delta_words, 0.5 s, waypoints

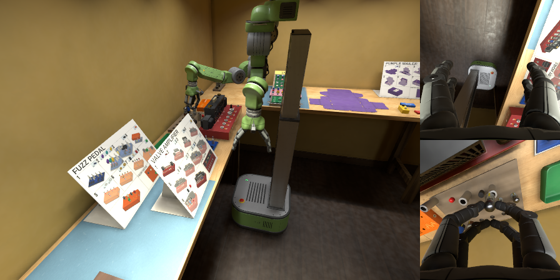R -145 560 1379, -11 99 9, -61 1 -79, 15, tips 19 -15 147, 18 16 146, -18 7 143, -18 -7 143. L 157 519 798, 0 100 0, -98 0 18, 126, tips 18 74 147, 18 -74 147, -18 -74 147, -18 74 147. Base. Camera 722, -2 51 86, 100 4 0

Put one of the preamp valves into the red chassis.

R right 102 up 37 near 98 tipnear 2 ccw 7 tipright 2 close 15t500509496i500487495m500498499r500503499 L right 0 B500500500
